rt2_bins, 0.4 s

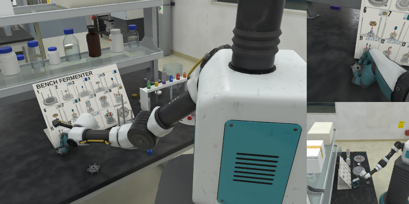R 652 -418 11, 40 28 -87, 57 -82 0, 14, tips 17 27 107, 17 67 108, 6 44 74, -10 40 66, -21 39 59. Base. Camera 65 394 710, 18 -87 -46, -98 -18 -4

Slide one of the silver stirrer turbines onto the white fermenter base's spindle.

0 128 128 128 128 128 128 240 129 132 128 129 122 128 128 128 128 128 128 128 128 128 128 128 128 128
